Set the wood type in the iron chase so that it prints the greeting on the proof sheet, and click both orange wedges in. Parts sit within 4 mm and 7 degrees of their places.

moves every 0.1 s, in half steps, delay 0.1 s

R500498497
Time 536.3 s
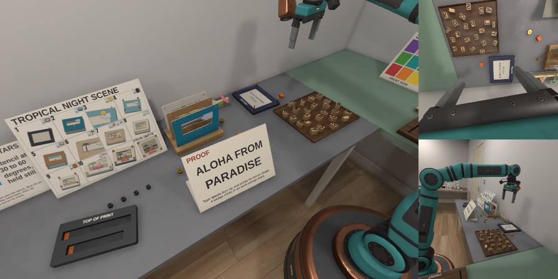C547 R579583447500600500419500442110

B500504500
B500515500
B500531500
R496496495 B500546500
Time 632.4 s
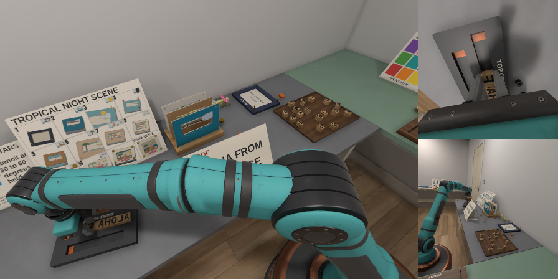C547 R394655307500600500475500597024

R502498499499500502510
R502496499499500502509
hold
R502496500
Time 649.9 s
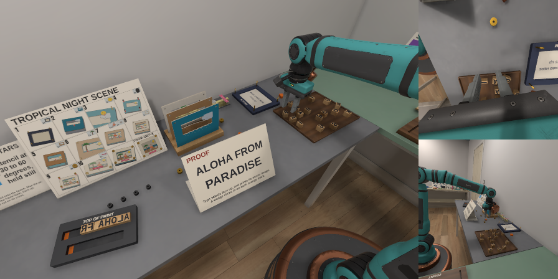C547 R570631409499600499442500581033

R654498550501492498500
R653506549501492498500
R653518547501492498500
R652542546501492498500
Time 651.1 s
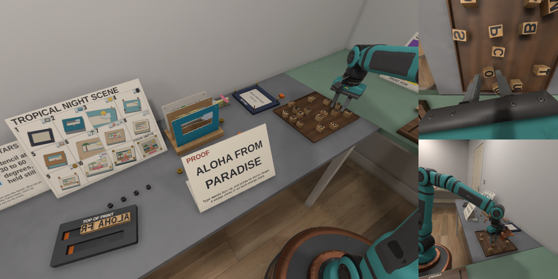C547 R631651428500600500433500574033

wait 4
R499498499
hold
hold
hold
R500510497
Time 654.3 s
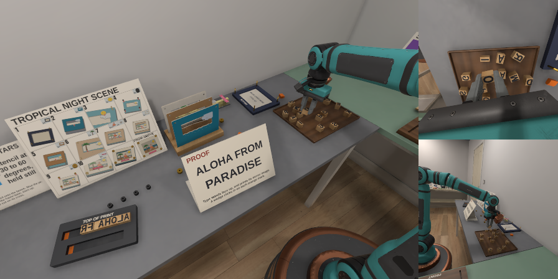C547 R587642415503600498439503579024

R343500445497508500500
R345498444497508500500
R345498444497508500500
R347498443497508500500
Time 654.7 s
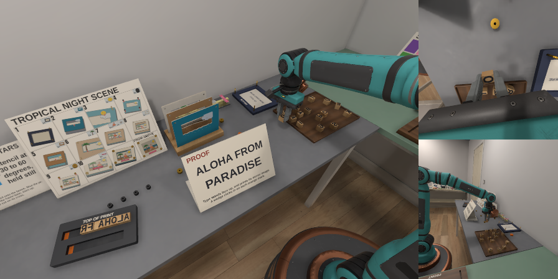C547 R559642406503600497443505582024

R347500440496508499500
R348500439496508499500
R350500437496508499500
R349498435497508501500
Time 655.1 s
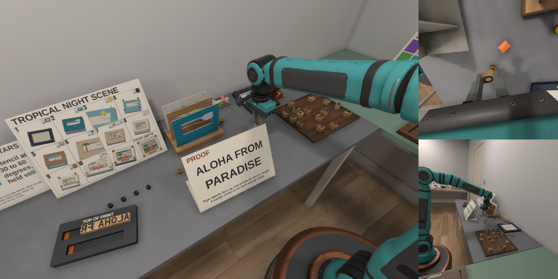C547 R532643395505600494447507585024

R351498433497510501500
R353500430497510501500
R354498428497508501500
R356500426496508500500
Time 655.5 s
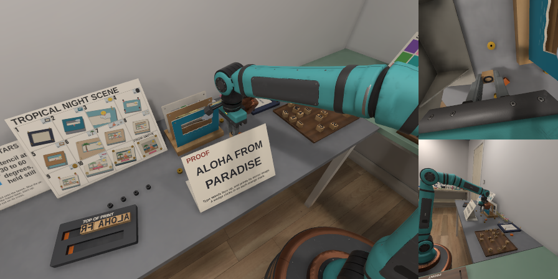C547 R506642384505600493452508587024

R356498426496508500500
R357500424496508500500
R356498421496508503500
R360500418496508503500
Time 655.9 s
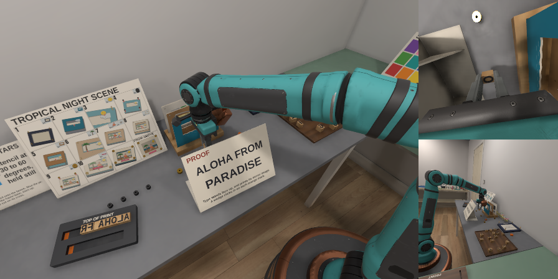C547 R481642371506599491456510589024

R361500416497508501500
R364500414496508500500
R362498413496508500500
R364498411496508500500
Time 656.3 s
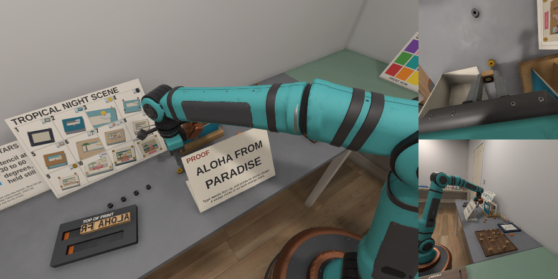C547 R456642356505599490461512591024

R364498412496508500500
R367500408496508500500
R367500408496510500500
R367500406496510500500
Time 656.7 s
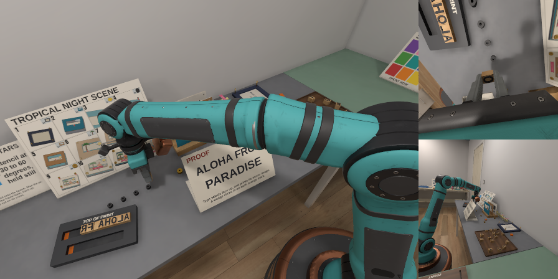C547 R432642340506599487465514593024

R367498404496508500500
R368498405497508501500
R368498403497508501500
R370502403496508501500
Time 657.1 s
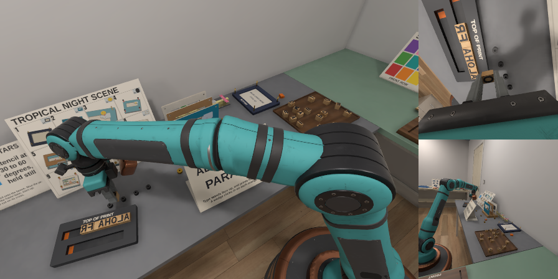C547 R408642323505599486470515594024

R374510407496508501500
R394526421496506501500
R419542440498506501500
R454544463
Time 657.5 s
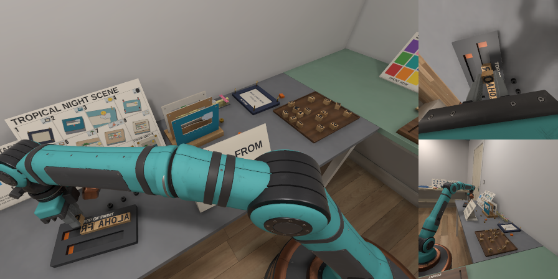C547 R387645307505599484475517595024

R479538484
R497522495
hold
hold
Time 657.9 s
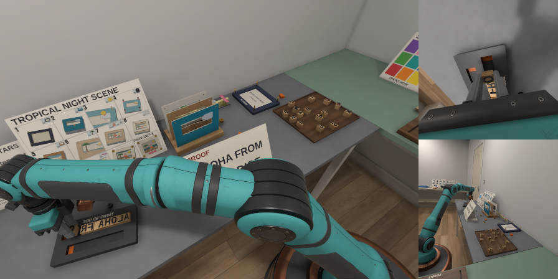C547 R383652304504598483476518595024

hold
hold
R502496500
hold
R503494503
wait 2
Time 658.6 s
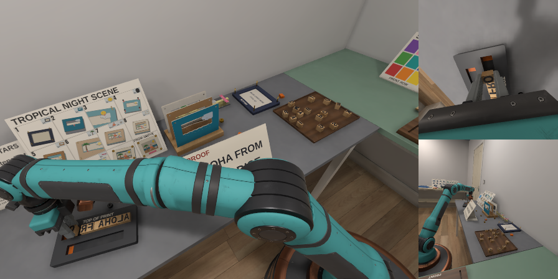C547 R383652304504598483476517595024

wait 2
R504502499
R504506499
R505506503
R502502507
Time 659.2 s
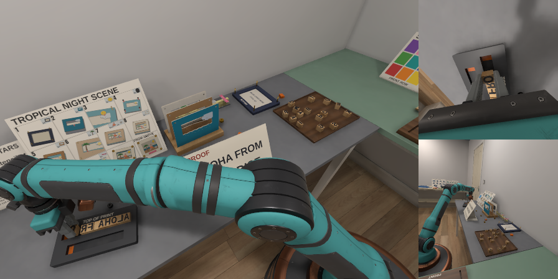C547 R383653304504598483476518595024

R505502505508500502500
R506506501517500504500
R509510498527500507500
R509510496527500507500
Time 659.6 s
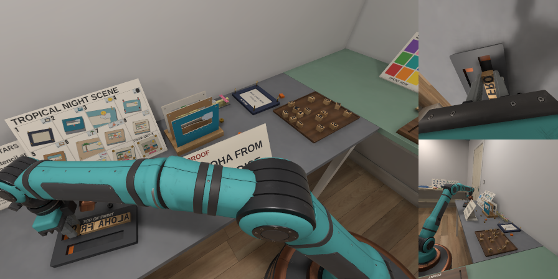C547 R383654305504599487476513596024

R507506496519500505500
hold
hold
hold
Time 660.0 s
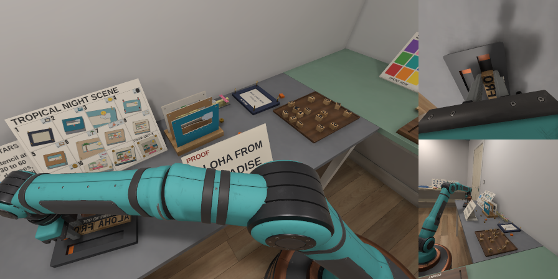C547 R384656304500600500475500597024

hold
hold
hold
R505496497
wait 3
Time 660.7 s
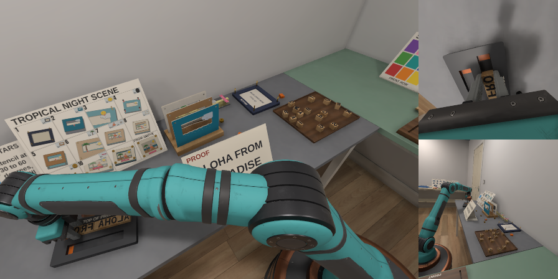C547 R384656304500600500475500597024

R503498497500500500510
R503498497500500500509
hold
hold
R504490501
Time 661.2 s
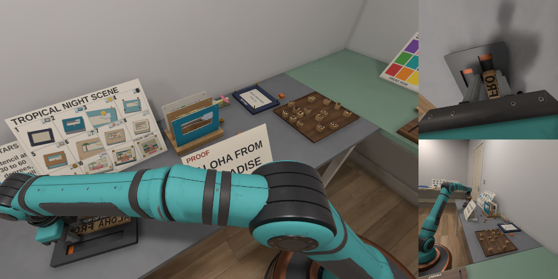C547 R384656304500600500475500597033

R509460504498496500500
R520428511500490500500
R548406529500476500500
R580406549500460500500
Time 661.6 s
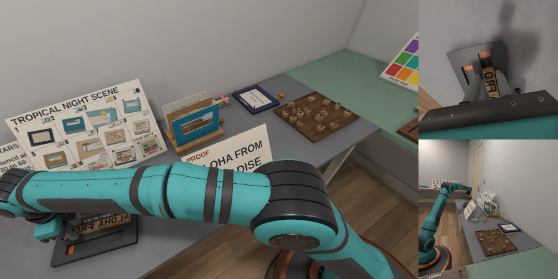C547 R385651305500600500473500596033

R608414568499446502500
R625428580499436502500
R632446584500432500500
R635462585501430498500
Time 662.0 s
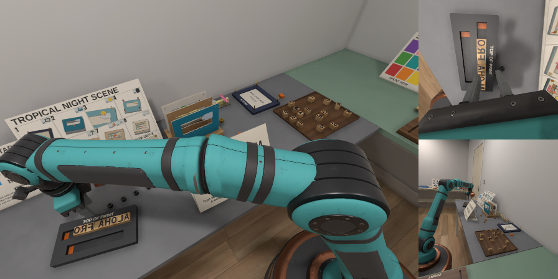C547 R402636315500600500446500584033

R635478587501430498500
R636488584500430500500
R636494585500430500500
R636496586500430500500
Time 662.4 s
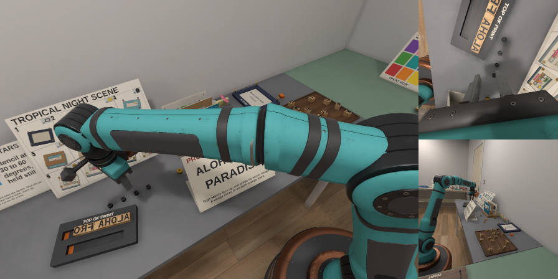C547 R425631331500600499416500554033

R635496586502430499500
R635496586502430499500
R635496585502428500500
R635496586500428500500
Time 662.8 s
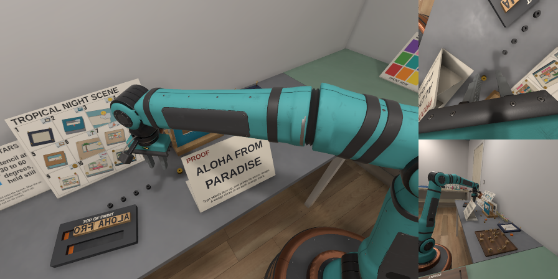C547 R449631346500600499401500514033

R635498586500430500500
R635498585502430500500
R635498585502430500500
R635496585502430501500
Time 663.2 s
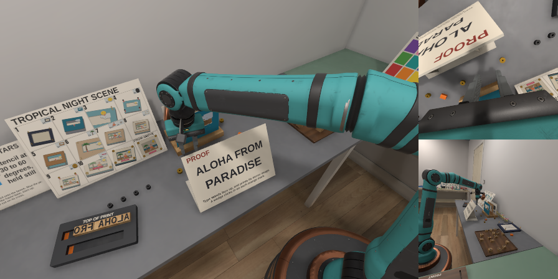C547 R473631361500600499404500471033

R635496586500430500500
R635498586501430498500
R635496587501428498500
R635498586501430499500
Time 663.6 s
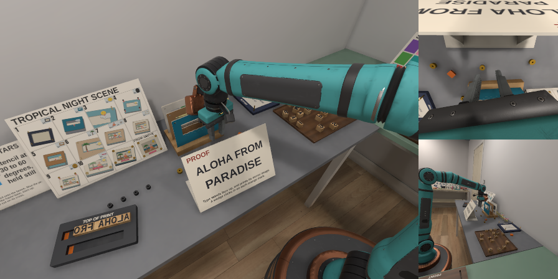C547 R497631377500600499426499433033

R634496587500430500500
R635498586500430500500
R633498586502428499500
R635498586502430499497
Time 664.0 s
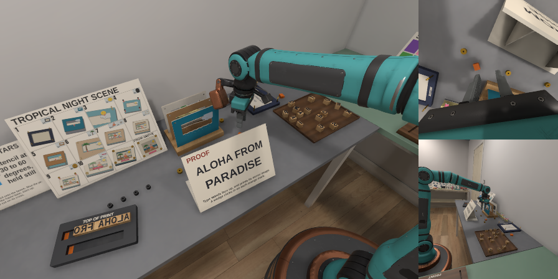C547 R520631392499600499461499408033

R635498587502430499500
R634496587502430500500
R635498586502430498500
R633500585500430498500
